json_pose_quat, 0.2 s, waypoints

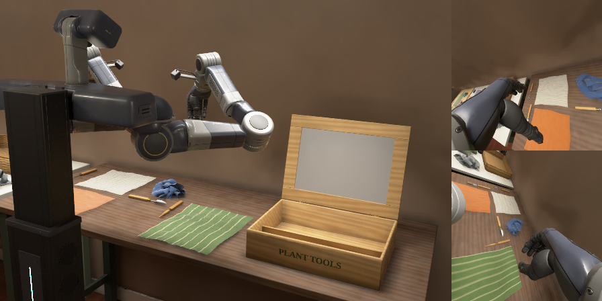R 463 -122 1222, -1 0 -100, 71 71 0, 21, tips 15 29 124, 21 65 125, 4 65 125, -13 65 121, -27 67 109. L 457 297 1249, 11 8 -99, -82 -56 -13, 96, tips 15 12 123, 21 -106 124, 4 -106 125, -13 -107 122, -28 -104 102. Base. Camera -940 -947 1538, 87 43 -25, 45 -89 2
{"right": {"position": [0.463, -0.122, 1.222], "rotation": [0.003, -0.381, -0.924, 0.001], "gripper": 0.021, "thumb": [0.015, 0.029, 0.124], "index": [0.021, 0.065, 0.125], "middle": [0.004, 0.065, 0.125], "ring": [-0.013, 0.065, 0.121], "little": [-0.027, 0.067, 0.109]}, "left": {"position": [0.457, 0.297, 1.249], "rotation": [0.061, -0.883, 0.464, -0.028], "gripper": 0.096, "thumb": [0.015, 0.012, 0.123], "index": [0.021, -0.106, 0.124], "middle": [0.004, -0.106, 0.125], "ring": [-0.013, -0.107, 0.122], "little": [-0.028, -0.104, 0.102]}, "base": [0.000, 0.000, 0.000]}

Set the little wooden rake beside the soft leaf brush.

{"right": {"position": [0.462, -0.121, 1.222], "thumb": [0.015, 0.028, 0.124], "middle": [0.004, 0.064, 0.126], "ring": [-0.013, 0.066, 0.122], "little": [-0.028, 0.068, 0.109]}, "left": {"position": [0.456, 0.299, 1.249]}, "base": [-0.016, 0.120, 0.001]}
